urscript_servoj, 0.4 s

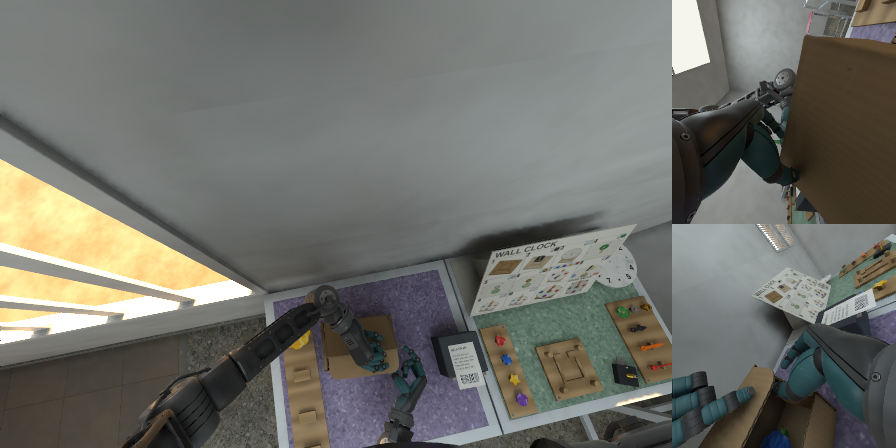R joints -29 14 -58 64 84 93 45, 131 -178 115, 96 13 -23, 13 -99 0, 14, tips 15 26 125, 15 67 125, 6 44 73, -10 40 66. L joints 15 10 -69 70 -85 77 20, 150 -123 152, -24 -75 -62, 95 -5 -31, 36, tips 14 -12 125, 15 -82 126, 6 -43 68, -10 -41 60. Torso joints 611. Base. Head -11 69. Camera 215 -11 989, 36 -7 -93, -20 -98 0
servoj([-0.4998, 0.2481, -1.0108, 1.1137, 1.4747, 1.6310, 0.7798]) # right
rq_move(218) # right
set_thumb([0.015, 0.026, 0.125]) # right
set_index([0.015, 0.067, 0.125]) # right
set_middle([0.006, 0.044, 0.073]) # right
set_ring([-0.010, 0.040, 0.066]) # right
servoj([0.2620, 0.1735, -1.2005, 1.2207, -1.4845, 1.3403, 0.3571]) # left
rq_move(159) # left
set_thumb([0.014, -0.012, 0.125]) # left
set_index([0.015, -0.082, 0.126]) # left
set_middle([0.006, -0.043, 0.068]) # left
set_ring([-0.010, -0.041, 0.060]) # left
set_torso([0.611])
set_base([0.000, 0.000, 0.0000])
set_head([-0.1991, 1.2001])

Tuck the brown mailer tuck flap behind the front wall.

servoj([-0.5570, 0.4171, -1.0388, 1.2213, 1.4665, 1.6189, 0.7982]) # right
rq_move(245) # right
set_thumb([0.015, 0.032, 0.125]) # right
set_index([0.016, 0.056, 0.126]) # right
set_middle([0.006, 0.044, 0.075]) # right
servoj([0.2624, 0.1732, -1.2002, 1.2196, -1.4846, 1.3404, 0.3564]) # left
rq_move(153) # left
set_thumb([0.015, -0.010, 0.125]) # left
set_index([0.015, -0.083, 0.126]) # left
set_middle([0.006, -0.043, 0.071]) # left
set_ring([-0.010, -0.041, 0.063]) # left
